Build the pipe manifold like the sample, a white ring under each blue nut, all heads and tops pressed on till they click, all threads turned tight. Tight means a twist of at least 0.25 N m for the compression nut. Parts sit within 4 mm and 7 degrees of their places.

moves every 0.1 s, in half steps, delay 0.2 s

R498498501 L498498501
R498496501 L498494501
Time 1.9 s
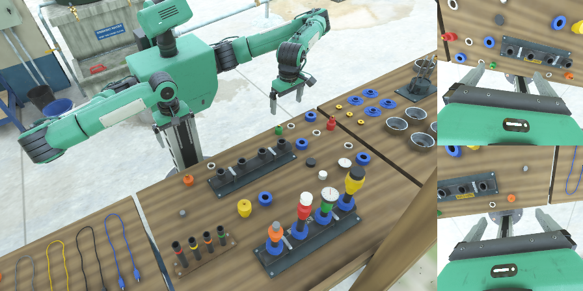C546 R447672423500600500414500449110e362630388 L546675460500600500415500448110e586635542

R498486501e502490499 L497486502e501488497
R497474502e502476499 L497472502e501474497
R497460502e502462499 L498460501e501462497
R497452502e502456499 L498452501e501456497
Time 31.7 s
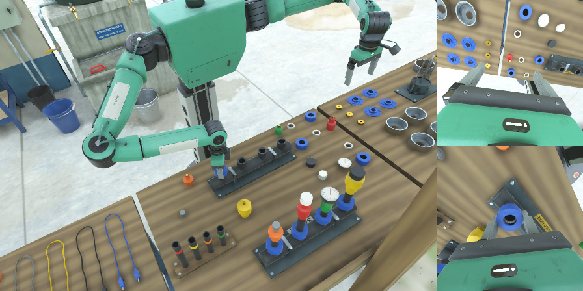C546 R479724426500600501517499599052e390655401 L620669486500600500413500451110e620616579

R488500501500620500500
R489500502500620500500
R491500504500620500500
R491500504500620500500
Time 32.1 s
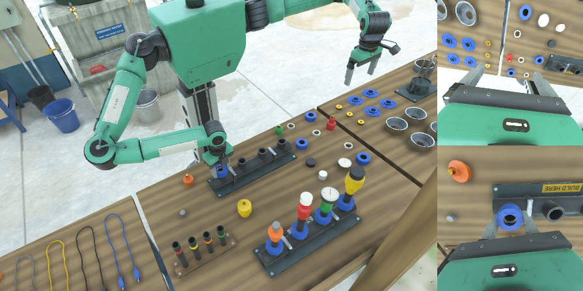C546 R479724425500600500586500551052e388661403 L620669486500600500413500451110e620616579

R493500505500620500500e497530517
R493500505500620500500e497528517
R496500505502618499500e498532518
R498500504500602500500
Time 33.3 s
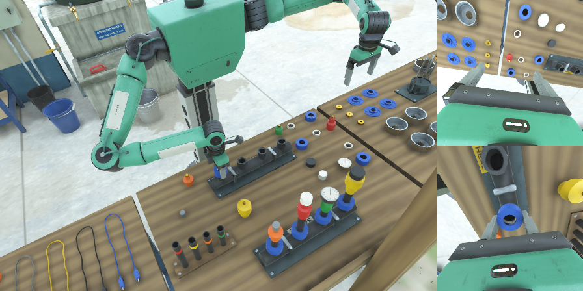C546 R478724425500600500542500409052e386675411 L619669486500600500413500451110e620616579

R498498501500500500511
hold
hold
hold
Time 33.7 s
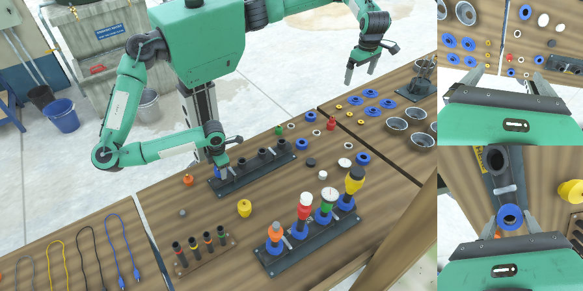C546 R478724425500600500543500410063e386675411 L619669486500600500413500451110e620616579

hold
R498500501499482498500
R498500501499454498500
R498500501500424500500
R498498501500400500500
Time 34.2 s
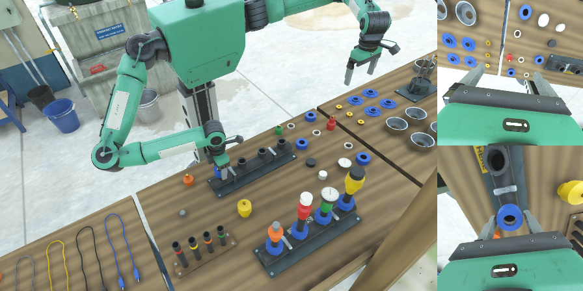C546 R478724426500600500547500412063e386674411 L619669486500600500413500451110e620616579

R496498501500386500500
R497498499500384500500e505464479
R497498499500382500500
R498498501500384500500
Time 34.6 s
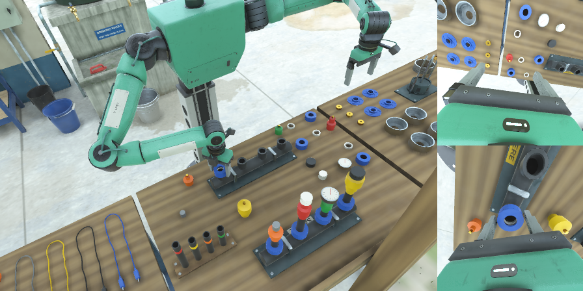C546 R478724426500600500592500461063e387669408 L619669486500600500413500451110e620616579

R497500502500384500500
R496500501501384502500e509466482
R497498499501384502500
R499496498500382500500
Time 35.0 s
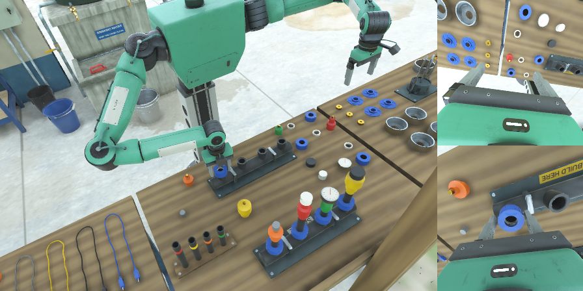C546 R478724426500600500590500544063e388663404 L619669486500600500413500451110e620616579

R498498501500382500500
R496498501500384500500
R496498501500384500500e508466487
R498500501500384500500
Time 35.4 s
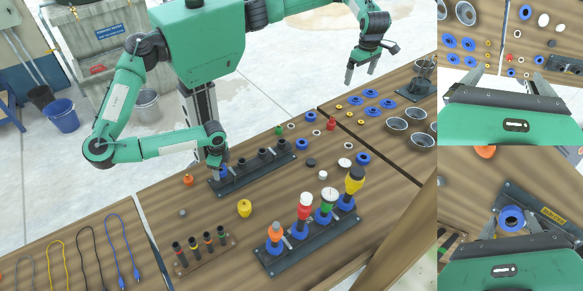C546 R478724426499600500525500597063e389656401 L619669486500600500413500451110e620616579

R498498501500384500500
R498498501501384502500
R497498499501382502500
R497500499500382500500e510470490
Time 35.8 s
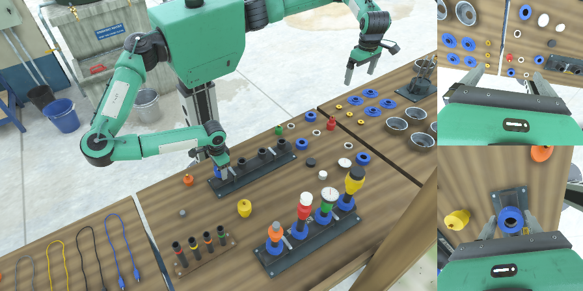C546 R478724426500600499443500582063e391650399 L619669486500600500413500451110e620616579

R498498501500384500500
R498498501500384500500
R497498499501384502500
R496498501501384502500
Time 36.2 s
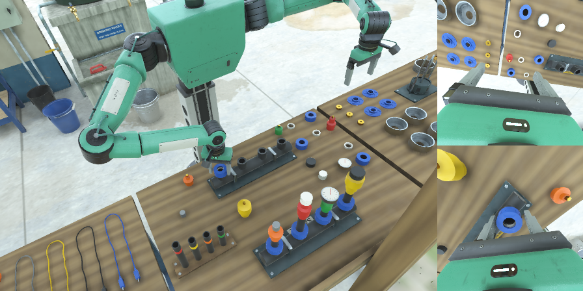C546 R478724426500600499401500511063e393644397 L619669486500600500413500451110e620616579

R497498499500384500500e514470493
R498498501500382500500
R498498501500382500500
R497498502500384500500
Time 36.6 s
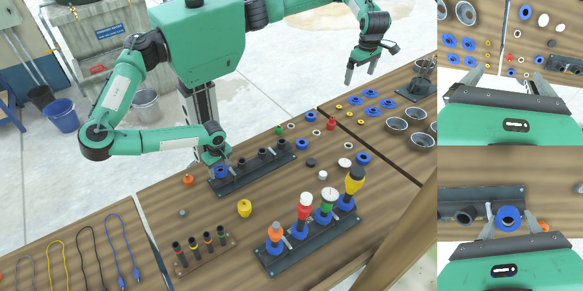C546 R478724426500600500420500440063e395638395 L619669486500600500413500451110e620616579

R497498499500398500500e515470494
R497500499500416500485
R497498499498446501500
hold
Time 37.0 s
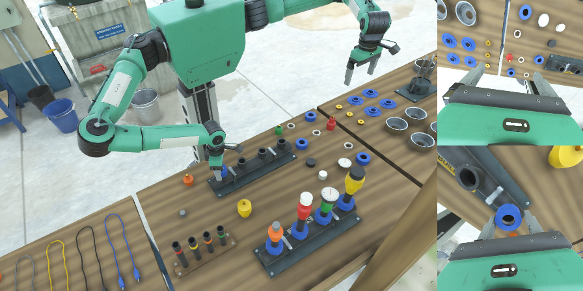C546 R478724426501600500500500400063e398632394 L619669486500600500413500451110e620616579

hold
hold
R498498497500522500495
R498498497500550500500
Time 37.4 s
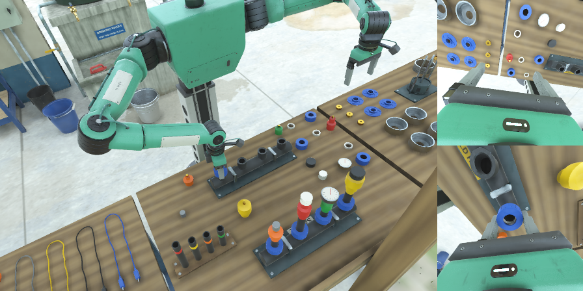C546 R478724426500600500524500403052e399631394 L619669486500600500413500451110e620616579

R499498496499580498500
R499498496499604498500
R498498494499616498500
R498498494499620498500
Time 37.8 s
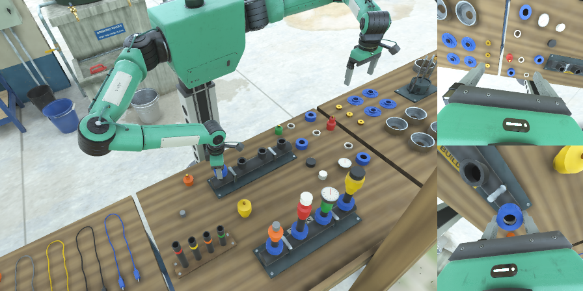C546 R478724426500600500493500400052e398633394 L619669486500600500413500451110e620616579

R499500491499622498500e487526506
R499500491499622498500e492522506
R496500491497620499500
R495500489497620499500
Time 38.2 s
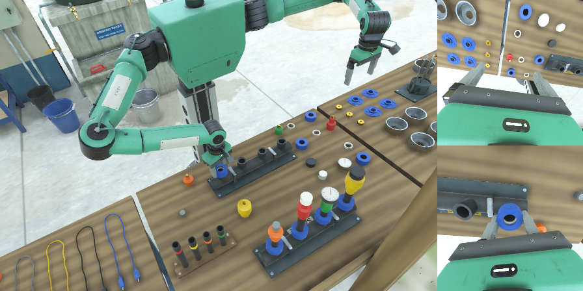C546 R478724427500600500421500439052e395639395 L620669486500600500413500451110e620616579

R495500489497622499500
R492500488497622499500
R492500488497622499500e487526509
R490500490498622501500e488522508
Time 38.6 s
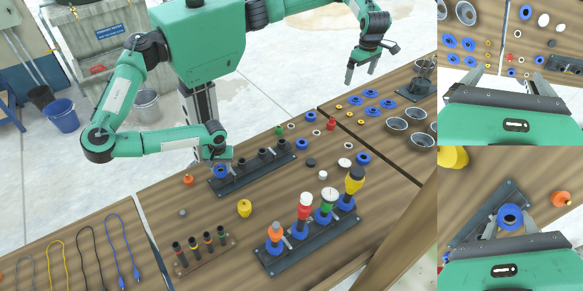C546 R479724427500600501402500520052e393645397 L620669486500600500413500451110e620616579

R490500492498622501500e490526510
R488500494498620501500e488526511
R489500495498620501500e491528511
R488500496498622501500e489528512
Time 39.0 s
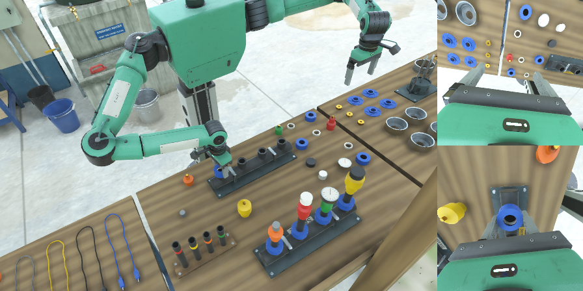C546 R479725426500600501452499588052e391651399 L620669486500600500413500451110e620616579

R489500498498622501500e489530512
R489500498500620500500e493530515
R490500500500620500500e492528513
R490500500500620500500
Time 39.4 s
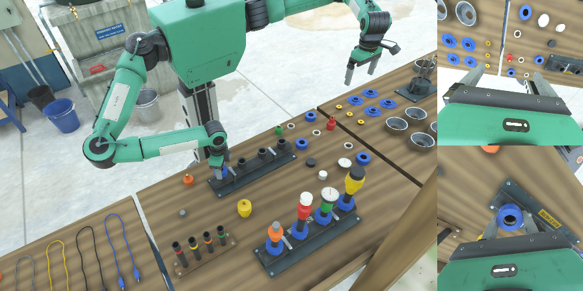C546 R479725426500600500535499594052e389657401 L620669486500600500413500451110e620616579

R491500501500620500500
R491500501500620500500
R492500503500620500500
R492500503500620500500
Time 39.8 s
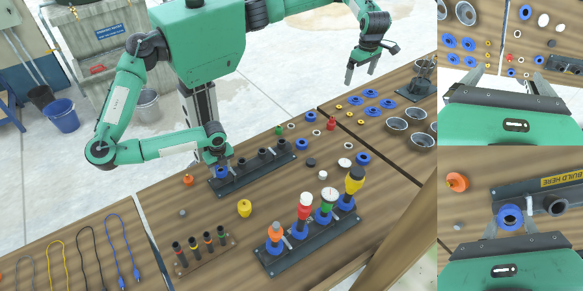C546 R479725425500600500594500535052e388663404 L619669486500600500413500451110e620616579

R495500503500620500500e497530517
R495500503500620500500
R497500502500606500500
R497500502500588500500
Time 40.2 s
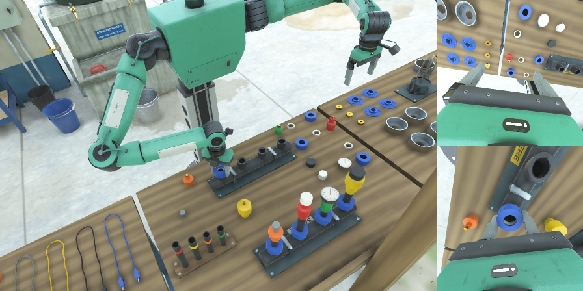C546 R478725425500600500587500451052e387670408 L619669486500600500413500451110e620616579

R498500501500556500500
R498500501500524500500
hold
hold
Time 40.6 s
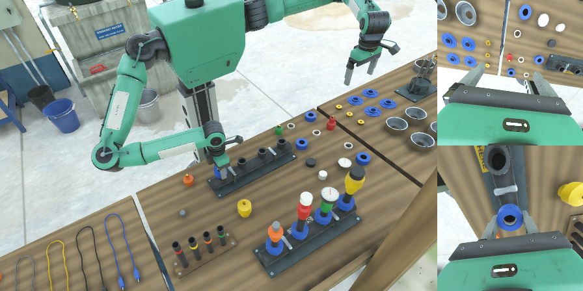C546 R478725426500600500543500410052e386675412 L619669486500600500413500451110e620616579

R498500501500502500515
hold
hold
hold
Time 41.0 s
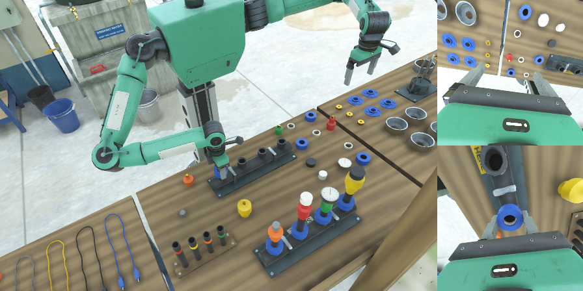C546 R478725426500600500541500409060e386676412 L619669486500600500413500451110e620616579

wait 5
R496496501
hold
hold
R498500501
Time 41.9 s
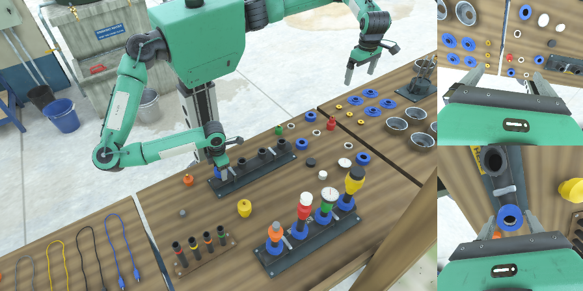C546 R478725426500600500540500408067e386676412 L619669486500600500413500451110e620616579

L496498501500500500496
R498484501 L489512502500498500500
R498464501499498498503 L482532505500496500484
R492450496499488498500 L468560510499488498500
R480446489500472500505 L455586512499482498483
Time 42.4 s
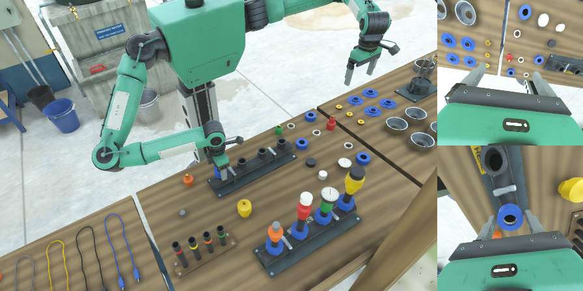C546 R478724426500600500540500408067e386675411 L619670486500600500413500451106e620616579

R466444475501448502500e468444478 L444604514500478500500
R450446462501424502506 L441610514500474500482
R441450453500408500500 L440612512498470501500
R441454453502400499507 L439612513498468501497e507516471
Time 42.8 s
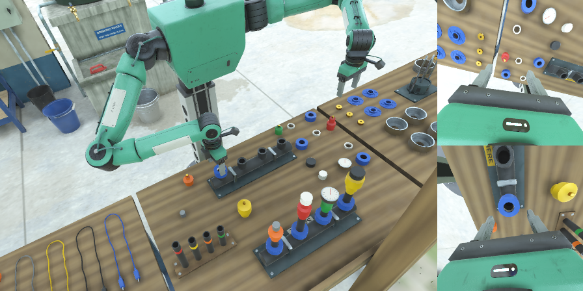C546 R474713423500600500559500419075e383668408 L611687488500600500420501441077e620620579

R443458456502398499500 L441614514500468500500e509518460
R447460459500396500506 L446616513500470500500e510522452
R448462460500396500500 L456616511498472501500e508530448
R451462461500396500506 L467610508498476501500e506534445
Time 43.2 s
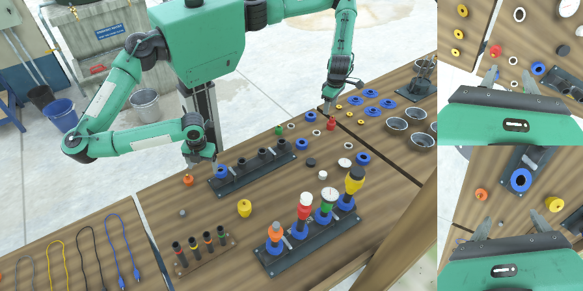C546 R463703413500600501597500477088e370654408 L599712490501600500435501424056e621623574

R451464461498394501500 L478592508500484500500e505530455
R452464462498394501506 L489566505500490500500
R451462464500394500500 L495536503
R451462464500394500504
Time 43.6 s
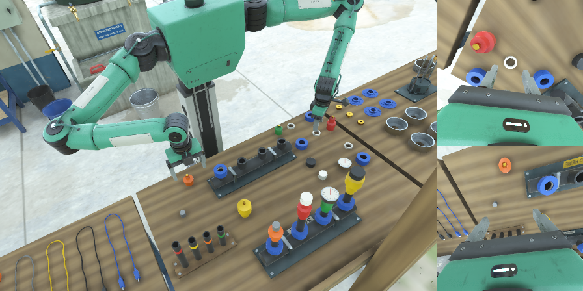C546 R452695404500600500586500551100e360645411 L592736492500600500449501414056e623630563

R451464464499396498500 L498500501
R451464464500396500500
R451462461500394500500
R451460461500394500500
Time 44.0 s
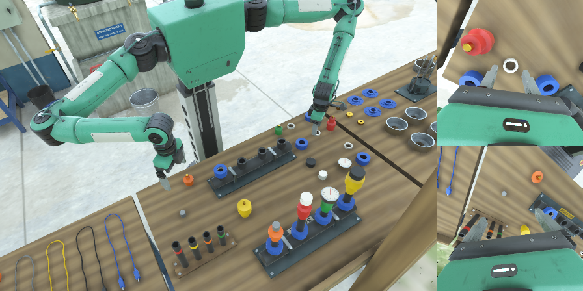C546 R442688396500600500526500597110e351638416 L591741492500600500451501413056e623632561

R447460459498396501500
R443458456498398501500
R442456455500402500500
R442456455500410500500
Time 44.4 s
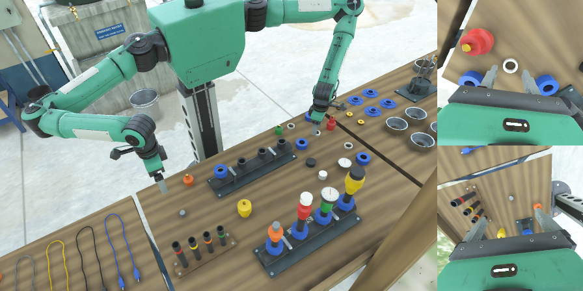C546 R432680387500600500451500587110e345633420 L591741492500600500451500413056e623632561

R450462462498428501500
R462470470498450501500
R479480483500472500500
R492492496500490500500
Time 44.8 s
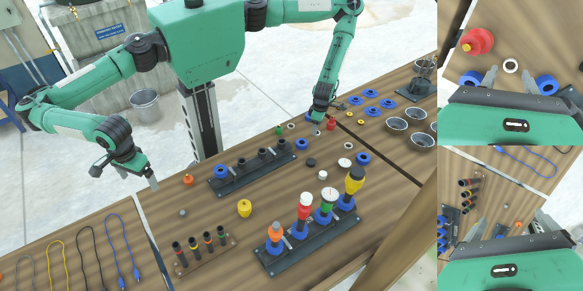C546 R420671378500600500409500541110e341630424 L591741492500600500451500413056e623632561

hold
R499500503
hold
hold
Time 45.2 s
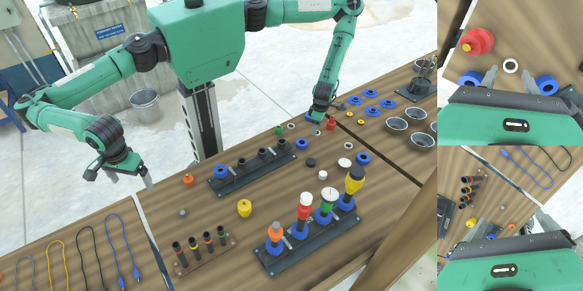C546 R417669375500600500404500529110e340629425 L591741492500600500451501413056e623632561

hold
R501498504 L501500502
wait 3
L503508501
L504518499
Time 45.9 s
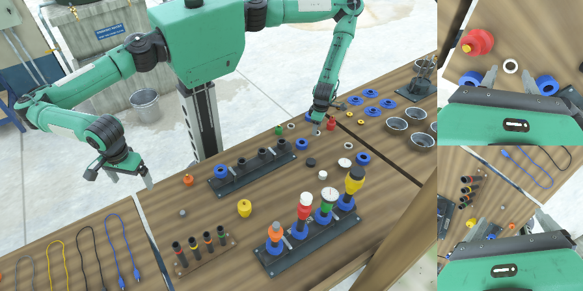C546 R418669375500600500404500530110e340629425 L591741492500600500451500413056e623632561

L504522499
L503520501
hold
L499502503
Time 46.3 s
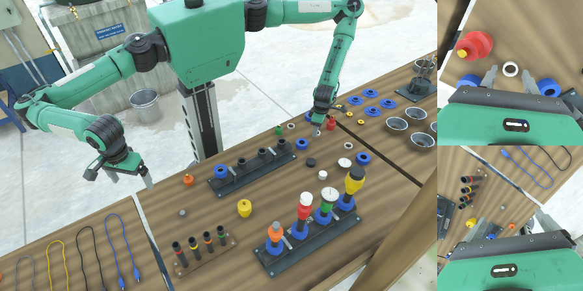C546 R418669375500600500404500530110e340629425 L592744492500600500451501413056e623634559

R499498503
L499500503498500501476
hold
L500498500500500500500
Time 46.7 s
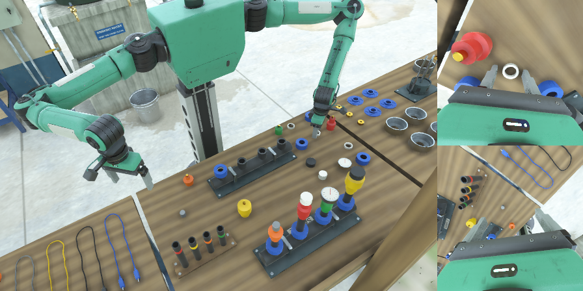C546 R418669375500600500404500530110e340629425 L592746492500600500451501413056e623634559

hold
hold
hold
L496480501
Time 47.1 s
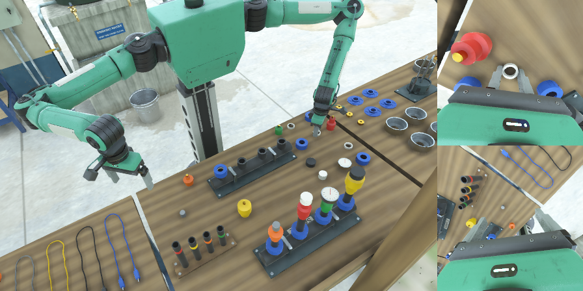C546 R418669375500600500404500530110e340629425 L592746491500600500451500413035e623634559

L487460495
L461446478e501486477
L434442460e503488452
L416438449e502490428
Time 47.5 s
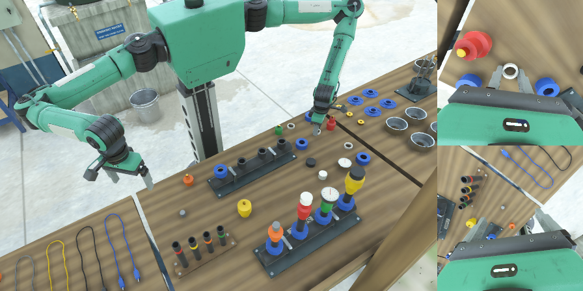C546 R418669375500600500404500529110e340629425 L592743491500600500451500413035e623633560

Re502496499 L407438443e499494413
L404440442e492492401
L403440443
L404442445
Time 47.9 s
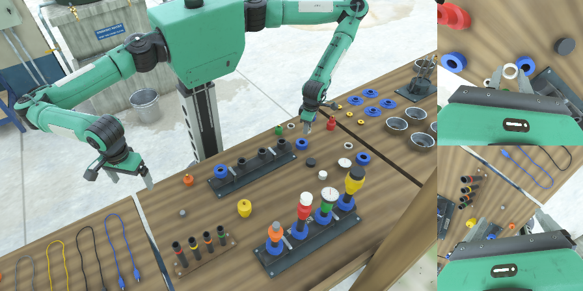C546 R418669375500600500404500529110e340629425 L575729480500600500451500413035e623631547

L408442444
L420456451e474488406
L435474462
L461502478
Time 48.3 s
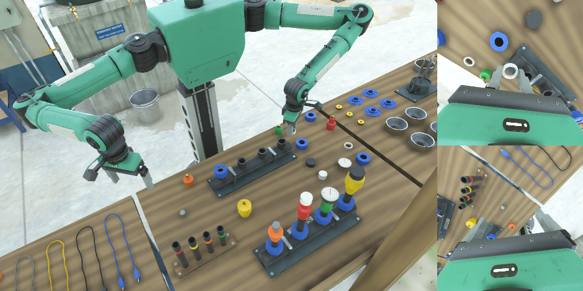C546 R418669375500600500404500530110e340628425 L555717467500600500451500413035e619629525

L485524493
L498522501
L502508503
hold
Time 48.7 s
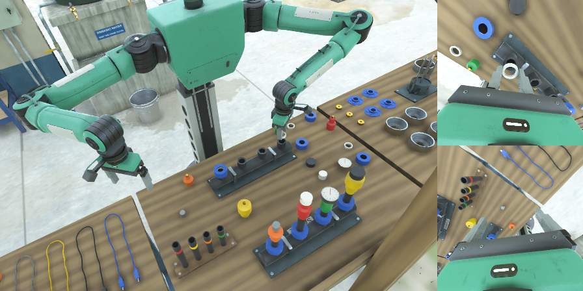C546 R417669375500600500404500529110e340629425 L545716461500600500451500413035e615630513

hold
L502512499
L503524498
L502526499
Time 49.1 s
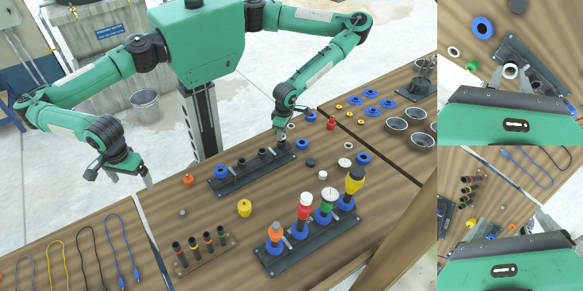C546 R417669375500600500404500529110e340629425 L545717461500600500451500413035e615631513

L499520503
L501512504
hold
hold
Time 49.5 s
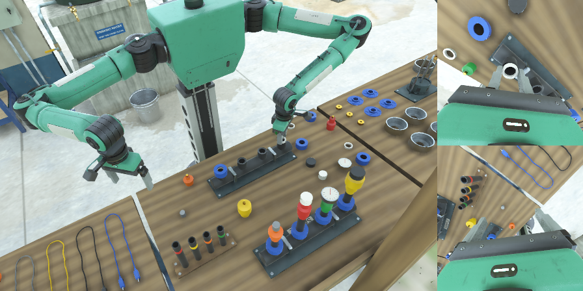C546 R417669375500600500404500530110e340629425 L545722461500600500451500413035e615634513

L501500502500500500517
hold
hold
hold
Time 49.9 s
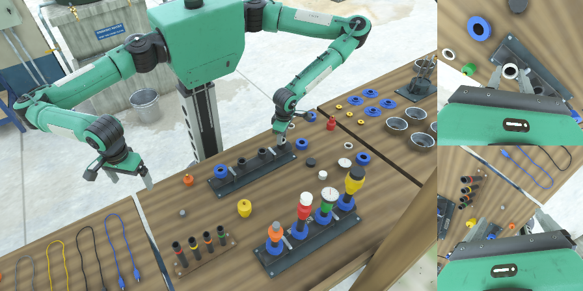C546 R417669375500600500404500530110e340629425 L545723461500600500451500413047e615634513

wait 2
L502478503
L506458505500496500506e505472507
L527460515500492500500
L551478528500486500515
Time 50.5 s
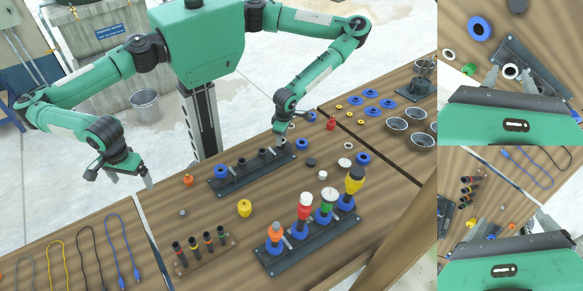C546 R417669375500600500404500529110e340629425 L545721461500600500451500413052e615633513

L577508542500478500500
L594536549500470500500e526506594
L588568546500468500500
L568582536500472500500
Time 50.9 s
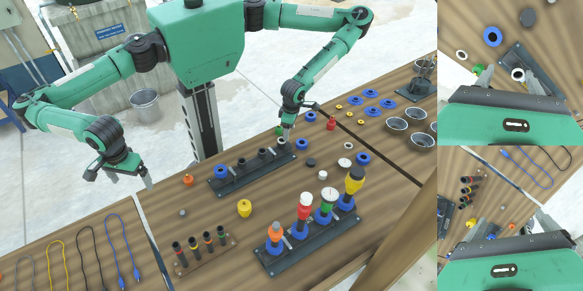C546 R417669375500600500404500530110e340628425 L555717466500600500460500408071e619630525

L538576520500480500500
L516556509500490500503
L502530503500496500500
hold
